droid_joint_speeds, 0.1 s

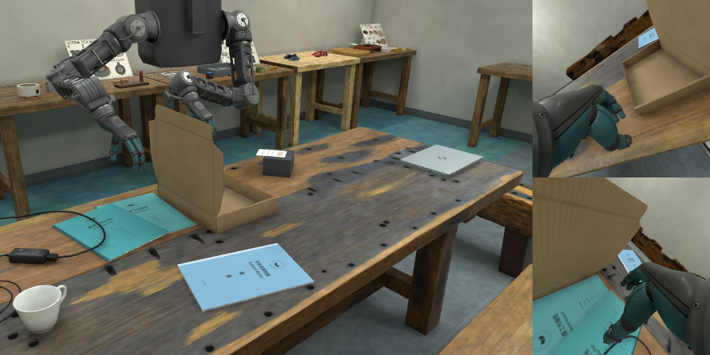R joints 8 61 1 85 78 -64 -31, 527 -534 205, -1 -1 -100, 92 39 -1, 90, tips 15 -6 124, 21 100 125, 4 99 125, -12 100 122. L joints 26 -5 -77 102 -14 -112 83, 323 -140 151, -1 0 -100, -98 -21 1, 33, tips 15 -23 124, 21 -71 125, 4 -72 125, -12 -72 122. Torso joints 394. Base. Camera 1809 -1122 711, -69 62 -38, 66 75 3

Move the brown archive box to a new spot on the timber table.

[-0.03, 0.00, 0.01, 0.03, 0.00, 0.01, 0.02, 0.06, 0.000, 0.000, 0.000, 0.000, 0.000, 0.000, 0.000, 0.000, 0.000, 0.000, 0.000, 0.000, -0.01, 0.02, 0.00, 0.03, 0.00, -0.01, 0.00, 0.65, 0.000, 0.000, 0.000, 0.000, 0.000, 0.000, 0.000, 0.000, 0.000, 0.000, 0.000, 0.000, 0.000, 0.215, 0.020, -0.47]
